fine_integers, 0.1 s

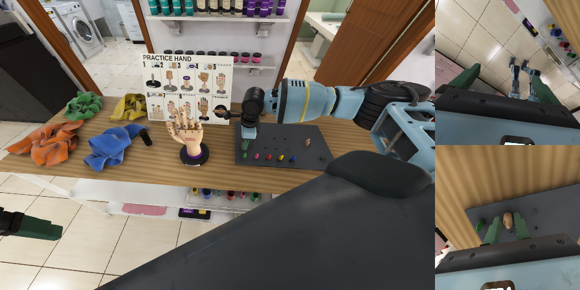R 494 -297 831, -1 0 -100, 87 -48 -1, 28. L 327 263 1032, 0 0 -100, 0 -100 0, 110. Base. Head -24 51. Camera 181 -31 1312, 57 -26 -78, -41 -91 0
49413,-29736,83137,-27038,-15940,87,2840,32734,26335,103248,31415,17,-3,11000,0,0,0,-4210,8913

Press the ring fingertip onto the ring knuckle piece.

49455,-29749,83176,-27047,-15941,63,2840,32733,26342,103237,31414,18,-6,11000,1,5,0,-4215,8913
